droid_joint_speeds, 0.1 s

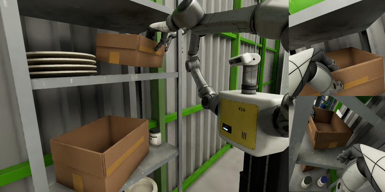R joints 15 129 61 92 129 -110 44, 293 -356 624, 8 7 -99, 100 2 8, 104, tips 9 -10 133, 25 112 135, 7 113 135, -11 113 131. L joints 128 57 -71 103 102 -33 59, 518 -118 604, 7 -68 -73, -63 54 -56, 5, tips 16 -35 134, 25 -58 135, 7 -55 135, -11 -54 131. Torso joints 887. Camera 747 580 479, -23 -96 -16, -97 24 -4

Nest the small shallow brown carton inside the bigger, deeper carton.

[0.00, 0.01, 0.00, 0.00, 0.01, 0.01, 0.01, 0.00, 0.000, 0.000, 0.000, 0.000, 0.000, 0.000, 0.000, 0.000, 0.000, 0.000, 0.000, 0.000, 0.00, 0.00, 0.01, -0.01, 0.02, -0.03, -0.05, 1.00, 0.000, 0.000, 0.000, 0.000, 0.000, 0.000, 0.000, 0.000, 0.000, 0.000, 0.000, 0.000, 0.000]
